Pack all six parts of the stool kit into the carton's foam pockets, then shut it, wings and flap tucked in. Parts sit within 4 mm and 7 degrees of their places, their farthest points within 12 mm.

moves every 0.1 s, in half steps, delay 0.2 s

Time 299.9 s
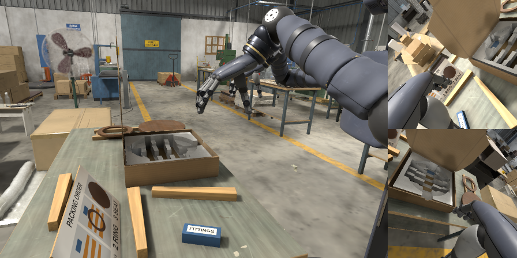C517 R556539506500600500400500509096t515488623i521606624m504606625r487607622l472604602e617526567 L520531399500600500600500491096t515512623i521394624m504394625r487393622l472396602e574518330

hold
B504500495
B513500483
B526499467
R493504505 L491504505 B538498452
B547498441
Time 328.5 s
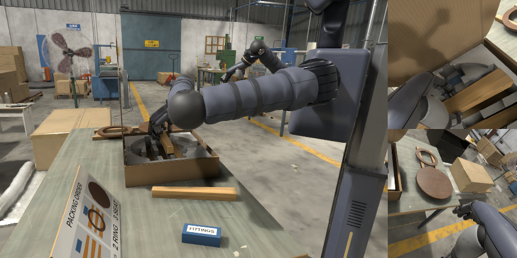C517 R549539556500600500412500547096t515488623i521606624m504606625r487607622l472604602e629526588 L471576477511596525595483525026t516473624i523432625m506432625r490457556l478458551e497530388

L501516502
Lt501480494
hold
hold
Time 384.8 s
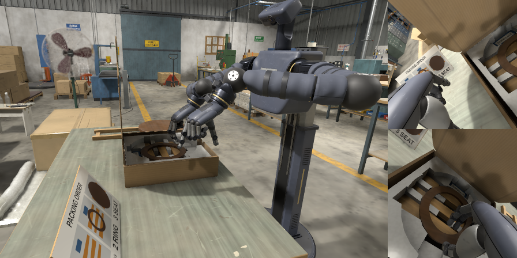C517 R490580486506600502405506470032t514524624i523571625m506571625r490540562l478540556e502546571 L504565427500600500595500530071t515512623i515394624m506457574r490460566l479461560e602519401

R465486594r500500502l500500502 L472510592503500501500
R457486597499500498500r500500502e492488599 L473508598505500502500
R453490597e497486601 L473506598505500502500
R450492594497500499500e505488599 L472504596505500502500e428504529
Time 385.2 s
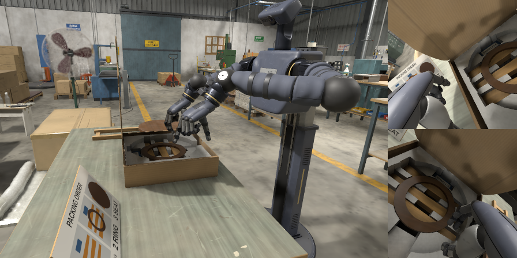C517 R482577506506600502405506471032t515523624i523571625m507571625r490540565l478539559e499545592 L498567447498600503595501530071t515512623i515394624m506457574r490460566l479461560e588522405

R446498591496500500500e514492595 L471502599505500502500e425502532
R442500590496500500500e519490591 L471498599505500502500
R442506590494502500500e525490591 L473500598504500500500
R443510592492502501500 L472502596504500500500
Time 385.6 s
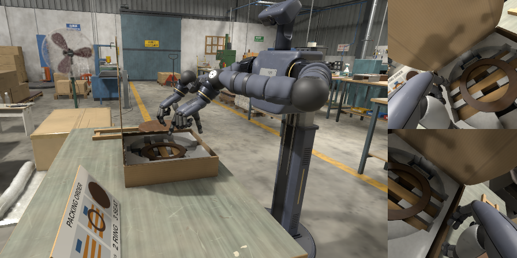C517 R472576524507600499405506470032t515523624i523571625m507571625r490540566l478539559e501543608 L493568466497600506595501530071t515512623i515394624m506457574r490460566l479461560e576522410

R448512594491500499500 L472506596505502502500
R455516596491500499500 L469510595505502502500
R460516598489500500500 L469512595507500502500e438512562
R465514601489500500500 L469516595508500504500e443512564
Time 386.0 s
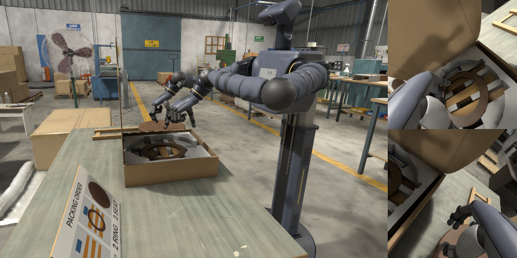C517 R459579546507599492405504471032t515523624i523571625m507571625r490540566l478539559e510541632 L486569489496599510595501530071t515512623i515394624m506457574r490460566l479461560e556526424

R472514602489502500500 L470520592506500504500e450520566
R477514605489502500500 L470524592508500504500e455524568
R480512606489500500500 L470526590508500504500e458522571
R482512607491500499500 L470530590508500504500e463520572
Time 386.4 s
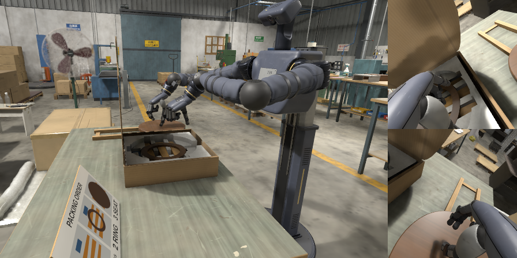C517 R453582569507598484404502471032t515523624i523571625m507571625r490540566l478539559e522536648 L479573510494599515595501530071t515512623i515394624m506457574r490460566l479461560e545529439

R484512606491500499500 L470532590510500505500
R486510606489500500500 L469534588510500505500
R490510600489500500500 L471534581510500505500
R493512590489502500500 L474532572510500505500
